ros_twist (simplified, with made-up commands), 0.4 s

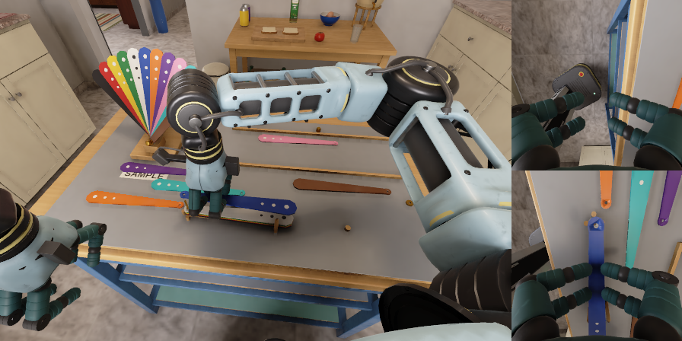R 404 -69 73, 0 -1 -100, 85 -53 1, 9, tips 19 -13 109, 19 12 109, -19 14 109, -19 -14 109. L 340 166 88, 0 0 -100, 85 -53 0, 28, tips 19 22 109, 19 -22 109, -19 -22 109, -19 22 109. Head -24 48. Camera 126 -31 458, 61 -28 -74, -41 -91 0

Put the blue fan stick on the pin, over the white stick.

right_twist: {linear: {x: -0.001, y: 0.002, z: -0.016}, angular: {x: 0.00, y: 0.00, z: 0.01}}
right_gripper: {position: 0.000}
right_thumb: {thumb_x: 0.000, thumb_y: 0.000, thumb_z: 0.000}
right_index: {index_x: 0.000, index_y: 0.000, index_z: 0.000}
right_middle: {middle_x: 0.000, middle_y: 0.000, middle_z: 0.000}
right_ring: {ring_x: 0.000, ring_y: 0.000, ring_z: 0.000}
left_twist: {linear: {x: 0.000, y: 0.000, z: 0.000}, angular: {x: 0.00, y: 0.00, z: 0.00}}
left_gripper: {position: 0.028}
left_thumb: {thumb_x: 0.000, thumb_y: 0.000, thumb_z: 0.000}
left_index: {index_x: 0.000, index_y: 0.000, index_z: 0.000}
left_middle: {middle_x: 0.000, middle_y: 0.000, middle_z: 0.000}
left_ring: {ring_x: 0.000, ring_y: 0.000, ring_z: 0.000}
head: {pan: 0.00, tilt: 0.00}
